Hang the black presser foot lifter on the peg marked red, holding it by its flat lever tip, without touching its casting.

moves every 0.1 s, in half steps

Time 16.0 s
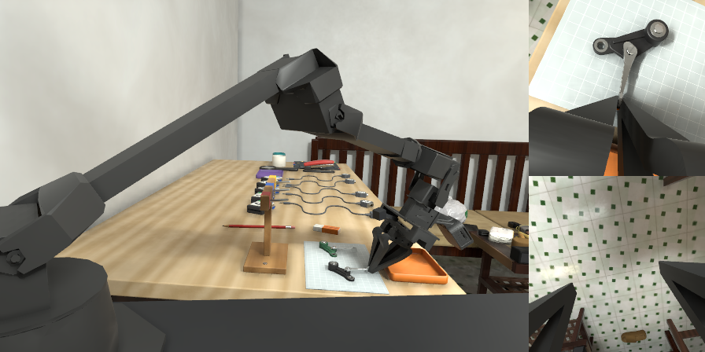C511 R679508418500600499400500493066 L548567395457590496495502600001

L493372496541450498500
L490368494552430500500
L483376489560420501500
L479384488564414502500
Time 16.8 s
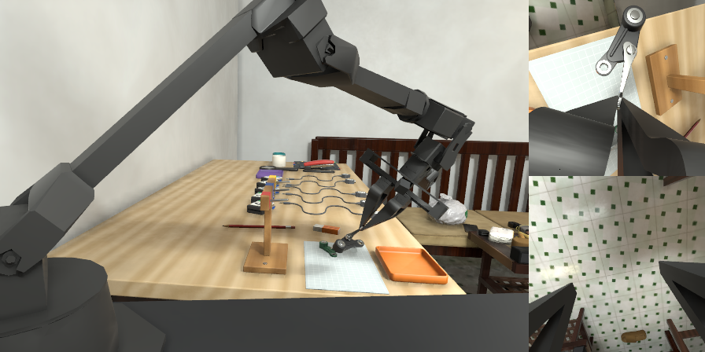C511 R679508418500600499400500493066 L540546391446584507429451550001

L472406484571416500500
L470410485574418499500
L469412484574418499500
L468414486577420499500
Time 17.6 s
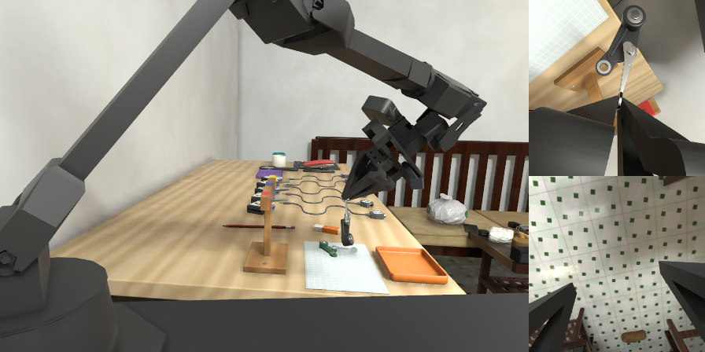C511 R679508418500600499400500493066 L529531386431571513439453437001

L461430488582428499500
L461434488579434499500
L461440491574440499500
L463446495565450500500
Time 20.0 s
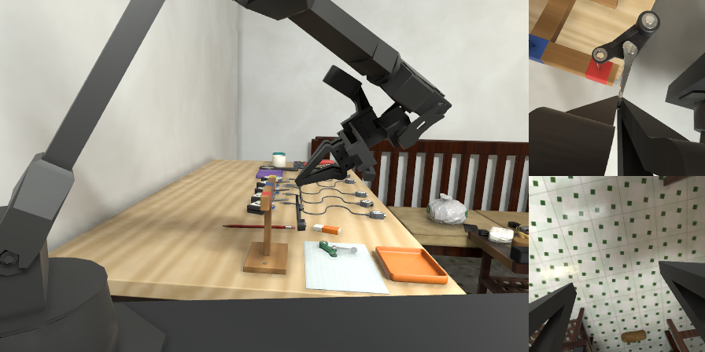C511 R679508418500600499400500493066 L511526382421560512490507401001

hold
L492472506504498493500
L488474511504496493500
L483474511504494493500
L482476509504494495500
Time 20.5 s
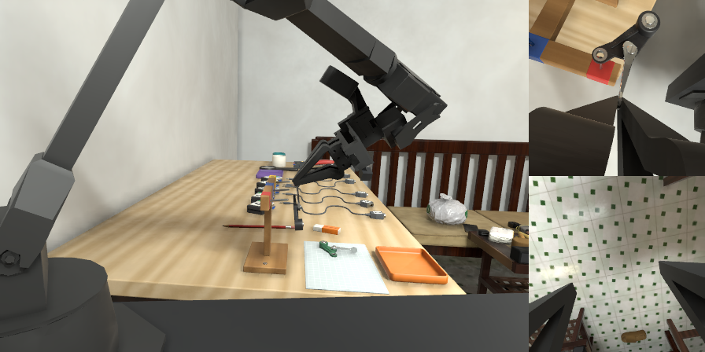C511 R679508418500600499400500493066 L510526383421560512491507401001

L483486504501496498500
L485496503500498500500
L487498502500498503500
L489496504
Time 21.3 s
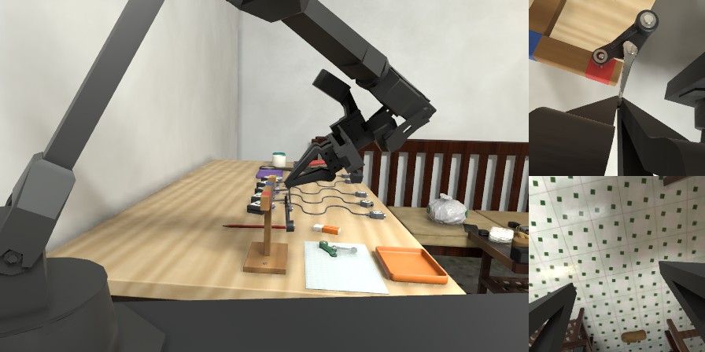C511 R679508418500600499400500493066 L507527384419559509493506400001

hold
L492484501503498497500
L489474501504498495500
L483472501504496495500
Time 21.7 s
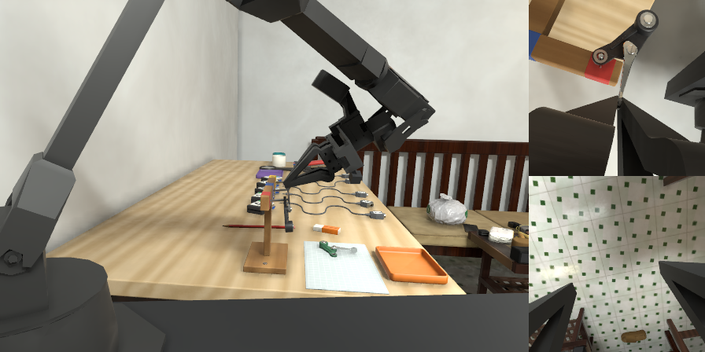C511 R679508418500600499400500493066 L506527384419558508494505400001

L485474503
L489482507504496495500
L494494510503496497500
L497498513501496498500
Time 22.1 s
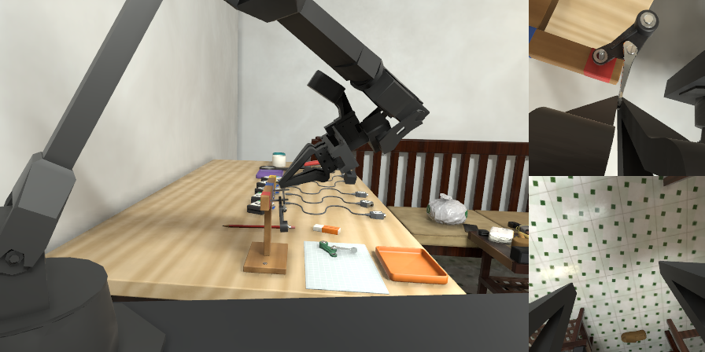C511 R679508418500600499400500493066 L504527384419558507495505400001

L500502513
hold
hold
hold
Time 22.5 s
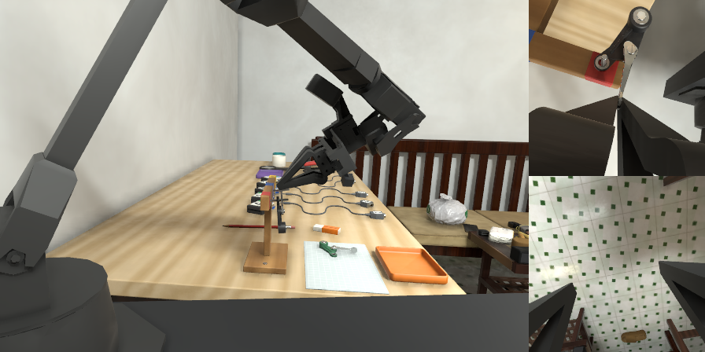C511 R679508418500600499400500493066 L504528385418557505496504400001

hold
L502494507504498498522
hold
hold
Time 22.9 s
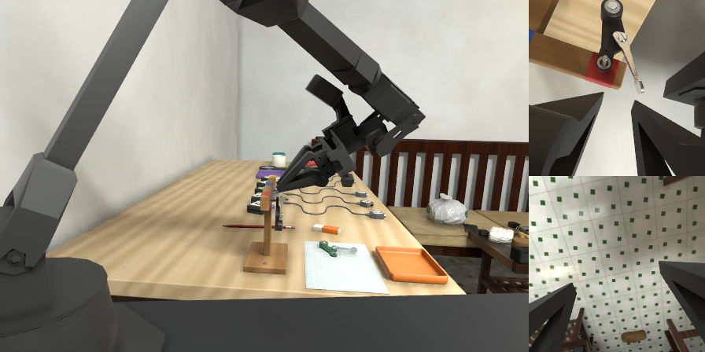C511 R679508418500600499400500493066 L504528385418557505497504400023

L503492505
L510482503505502494500
L524468502509504489500
L545452499513510482500
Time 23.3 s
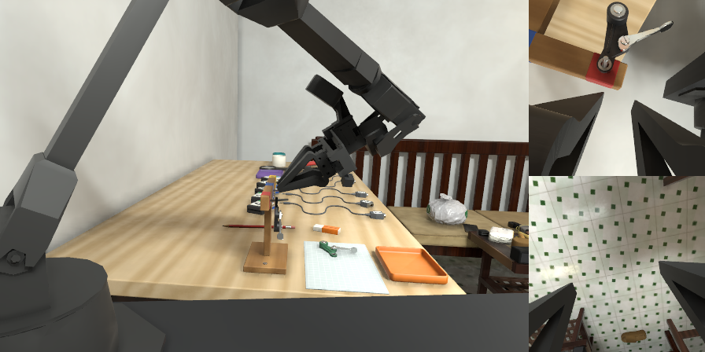C511 R679508418500600499400500493066 L504528385418557505497505400023

L569442496515514476500
L585440493518516473500
L590446492518518473500
L585454493515516476500
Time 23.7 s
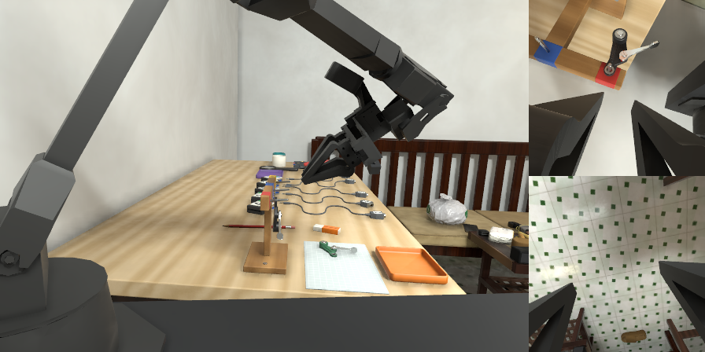C511 R679508418500600499400500493066 L515524384425564515490511401023

L570460494512512479500
L552470497509508484500
hold
hold
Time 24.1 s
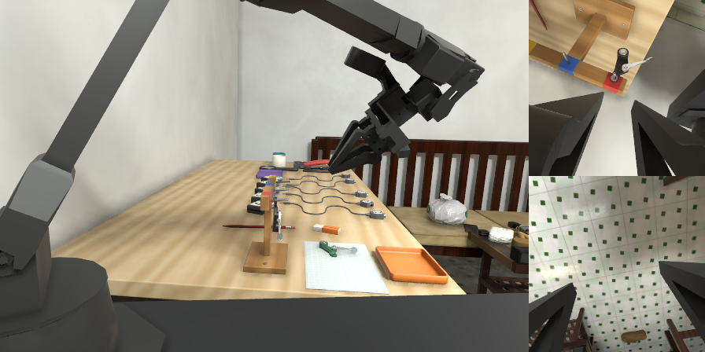C511 R679508418500600499400500493066 L523520384431569521486516402023

hold
hold
hold
hold
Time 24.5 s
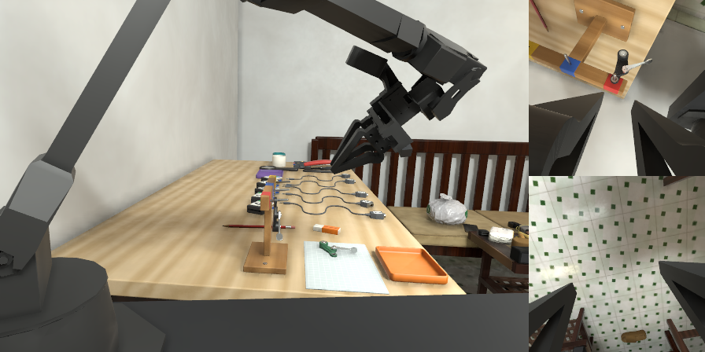C511 R679508418500600499400500493066 L524520384432570522486517402023

hold
hold
hold
hold
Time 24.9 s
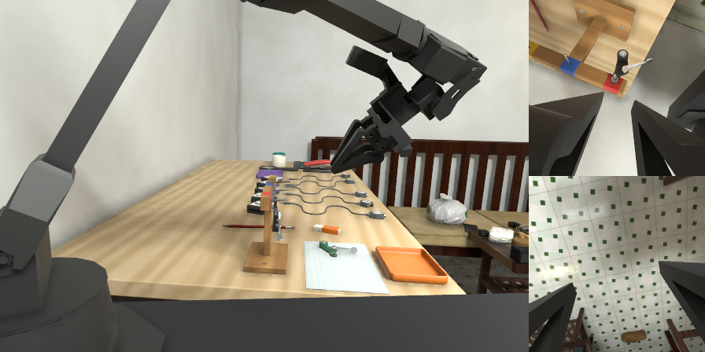C511 R679508418500600499400500493066 L524520384432570522486517402023

hold
hold
hold
hold
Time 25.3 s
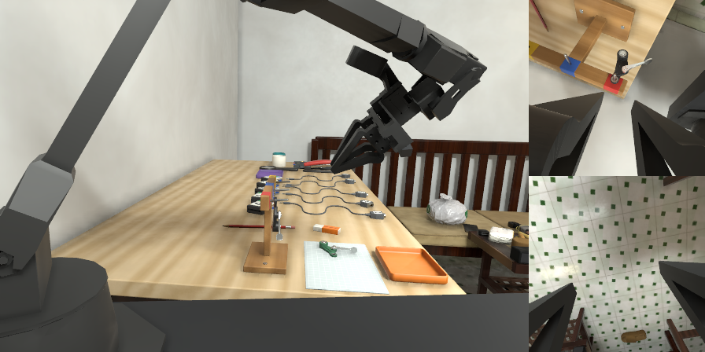C511 R679508418500600499400500493066 L524520384432570522486517402023

hold
hold
hold
hold
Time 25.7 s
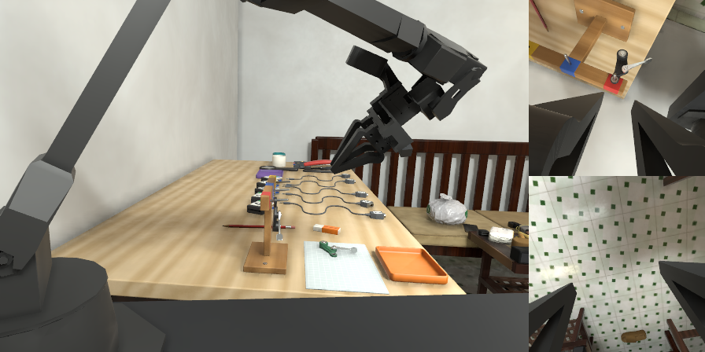C511 R679508418500600499400500493066 L524520384432570522486517402023

hold
hold
hold
hold
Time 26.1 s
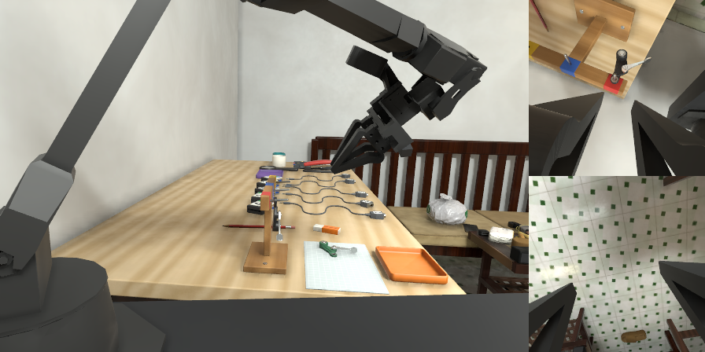C511 R679508418500600499400500493066 L524520384432570522486517402023

hold
hold
hold
hold
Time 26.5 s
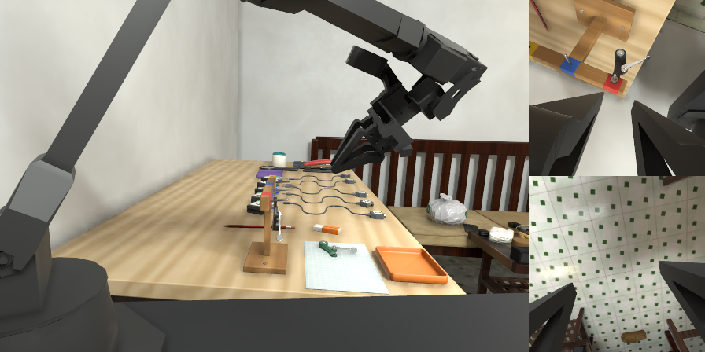C511 R679508418500600499400500493066 L524520384432570522486517402023

done
